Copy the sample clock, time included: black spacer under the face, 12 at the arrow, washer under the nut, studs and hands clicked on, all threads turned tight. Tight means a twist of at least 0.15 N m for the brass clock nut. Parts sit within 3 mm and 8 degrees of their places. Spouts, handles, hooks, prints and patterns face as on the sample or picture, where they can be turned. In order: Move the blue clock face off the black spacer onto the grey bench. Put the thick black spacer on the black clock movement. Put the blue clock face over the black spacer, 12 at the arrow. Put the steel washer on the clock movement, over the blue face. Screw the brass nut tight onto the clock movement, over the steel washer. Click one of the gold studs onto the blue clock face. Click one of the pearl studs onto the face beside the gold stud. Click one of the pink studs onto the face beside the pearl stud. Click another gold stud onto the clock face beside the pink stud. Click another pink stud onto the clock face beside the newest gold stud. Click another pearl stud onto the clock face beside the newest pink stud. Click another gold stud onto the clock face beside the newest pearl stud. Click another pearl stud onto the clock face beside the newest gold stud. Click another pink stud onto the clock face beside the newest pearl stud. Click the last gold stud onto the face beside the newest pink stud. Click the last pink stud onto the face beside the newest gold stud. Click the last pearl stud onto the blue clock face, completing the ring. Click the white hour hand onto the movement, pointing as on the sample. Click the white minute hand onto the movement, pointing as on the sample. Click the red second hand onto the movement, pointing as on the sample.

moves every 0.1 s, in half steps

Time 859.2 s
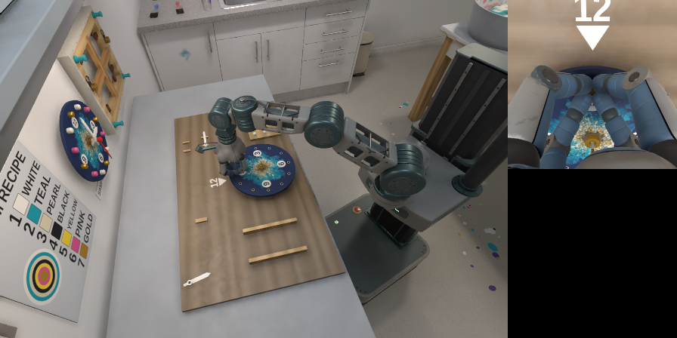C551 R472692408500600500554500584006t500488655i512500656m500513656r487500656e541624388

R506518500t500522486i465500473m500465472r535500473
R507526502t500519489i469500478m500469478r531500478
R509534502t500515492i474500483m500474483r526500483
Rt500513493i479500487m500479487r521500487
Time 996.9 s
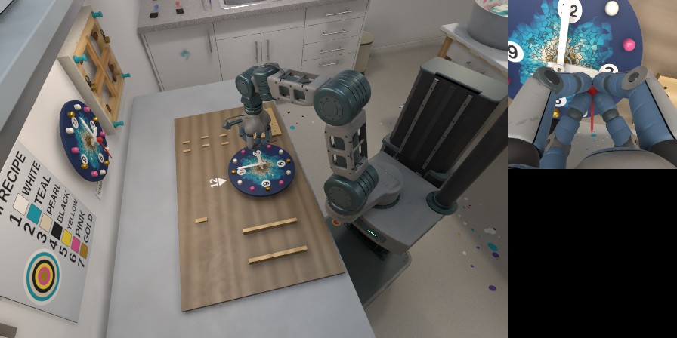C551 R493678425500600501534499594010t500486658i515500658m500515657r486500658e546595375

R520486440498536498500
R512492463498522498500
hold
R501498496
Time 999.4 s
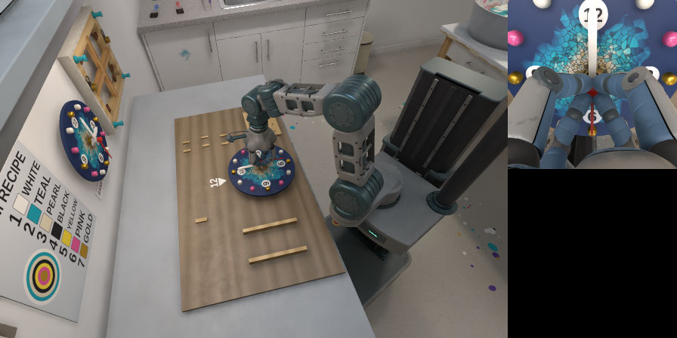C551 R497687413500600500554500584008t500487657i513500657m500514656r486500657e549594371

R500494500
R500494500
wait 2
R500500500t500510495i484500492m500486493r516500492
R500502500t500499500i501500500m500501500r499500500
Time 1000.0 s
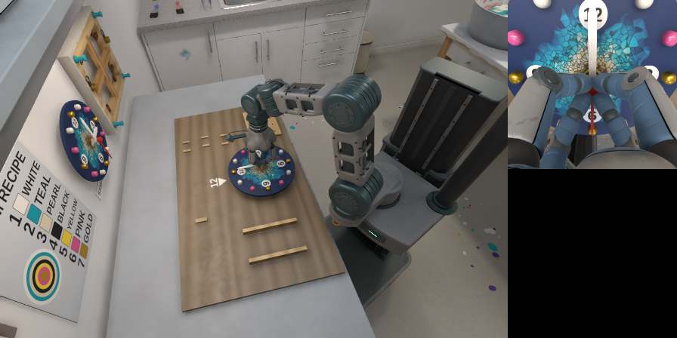C551 R497686413500600500554500584008t500487657i514500657m500514656r486500657e549594371

R500502500t500498500i502500500m500502500r498500500
R500500500t500500499i500500499m500500499r500500499
R500486500t500499499i501500499m500501499r499500499
R500468500t500497500i503500500m500503500r497500500
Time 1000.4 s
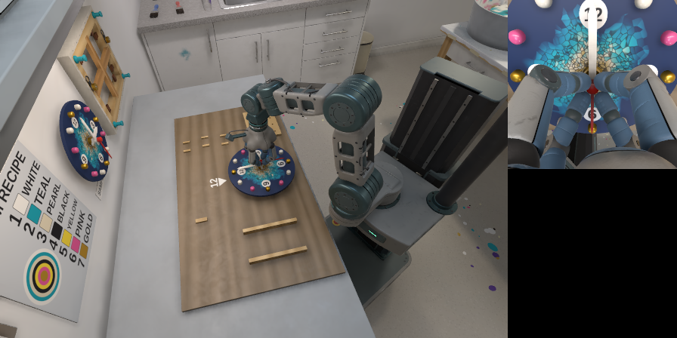C551 R497684413500600500554500584013t500484657i516500657m500516656r484500657e549594371

R496448501t500483500i517500500m500517501r484500500
R492436499t500472500i528500500m500529501r473500500
R479434496t500468500i536500500m500537501r464500500
R466438492t500463500i538500500m500540500r461500500
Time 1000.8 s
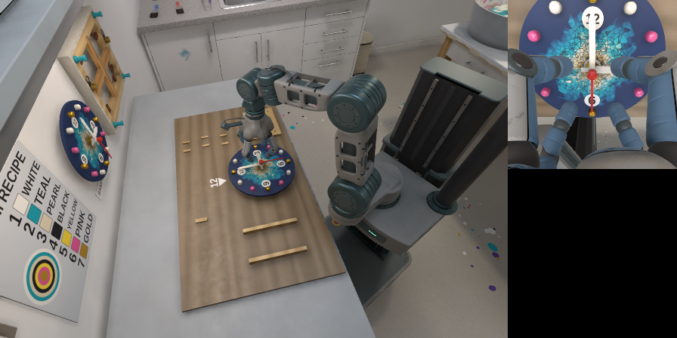C551 R494671413500600500554500584075t500453658i546500658m500547658r454500658e551593369

R458442491t500462500i539500500m500540500r460500500
R454444492t500467499i533500499m500532499r466500499
R454446490t500480499i522500499
R454446490
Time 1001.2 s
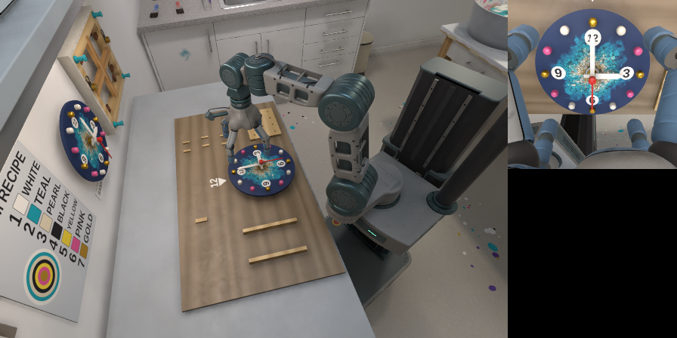C551 R484659411500600500554500584148t500416657i583500658m500583658r417500658e546594372

R452446490t500498500
R454448490e460512515
R458454493e462514515
R468462493
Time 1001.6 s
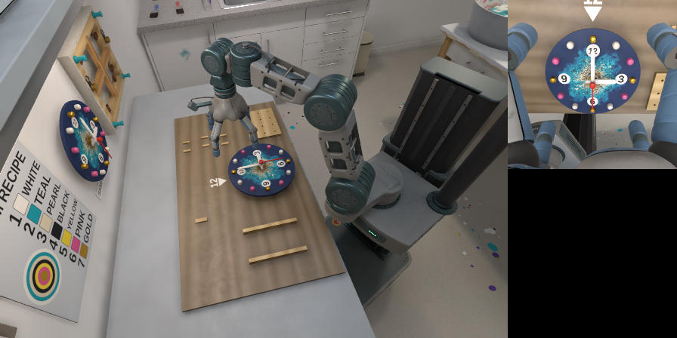C551 R475649409500600500554500584151t500415657i585500658m500584657r415500657e539596375

R481478497
hold
hold
hold
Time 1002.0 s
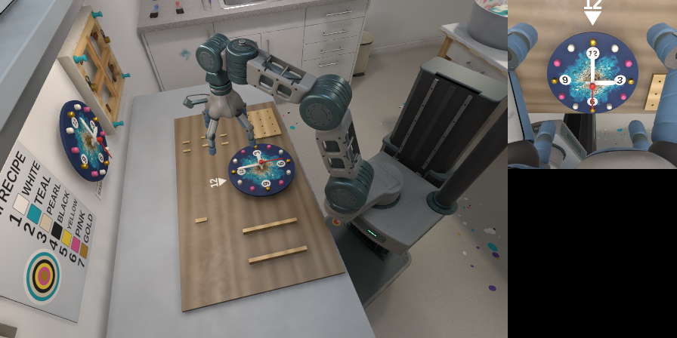C551 R474647408500600500554500584151t500415657i585500658m500585657r415500657e536597376

hold
hold
hold
hold
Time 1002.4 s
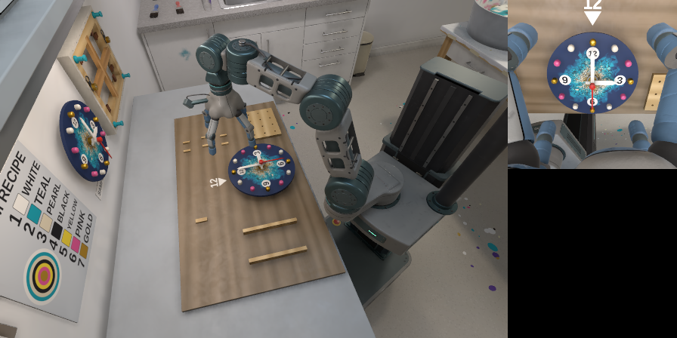C551 R474647408500600500554500584151t500415657i585500658m500585657r415500657e536597376

hold
hold
hold
hold
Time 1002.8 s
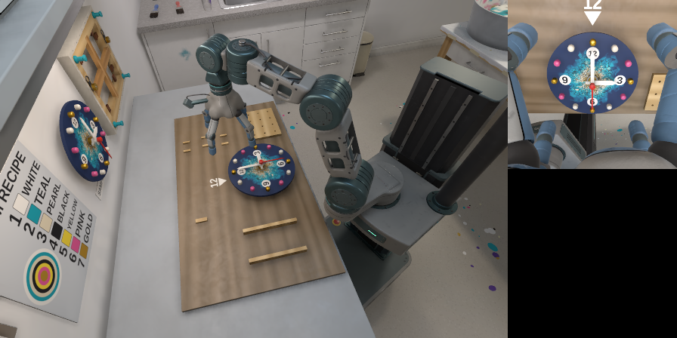C551 R474647408500600500554500584151t500415657i585500658m500585657r415500657e536597376

done
